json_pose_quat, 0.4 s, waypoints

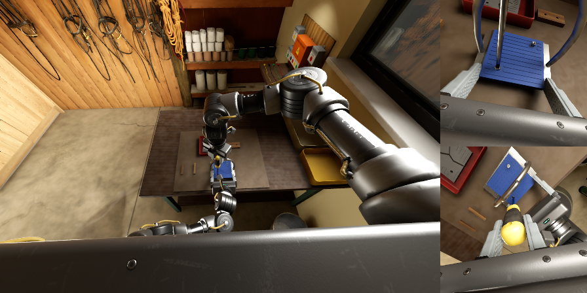R 474 -6 206, 0 0 -100, -57 -82 0, 32. L 457 -33 33, 82 0 -57, 0 -100 1, 101. Base. Head -2 55. Camera 121 -3 817, 57 -2 -82, -4 -100 0
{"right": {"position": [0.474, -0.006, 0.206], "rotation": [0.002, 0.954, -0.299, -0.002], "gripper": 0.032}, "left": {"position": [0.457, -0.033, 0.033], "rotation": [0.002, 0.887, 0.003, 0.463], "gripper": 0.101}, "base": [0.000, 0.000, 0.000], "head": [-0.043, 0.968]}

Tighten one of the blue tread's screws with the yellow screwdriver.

{"right": {"position": [0.474, -0.007, 0.203], "rotation": [0.002, 0.741, -0.672, -0.001], "gripper": 0.000}, "left": {"position": [0.458, -0.033, 0.034], "rotation": [-0.001, 0.887, -0.002, 0.461], "gripper": 0.091}, "base": [0.000, 0.000, 0.001]}
